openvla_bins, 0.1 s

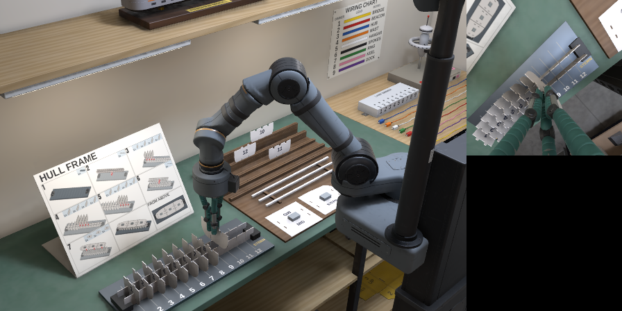R -55 199 1613, 1 84 54, 76 -36 55, 6. Base. Camera 1125, 1 -85 -53

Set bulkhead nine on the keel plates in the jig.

128 130 129 128 128 128 0 128 128 128
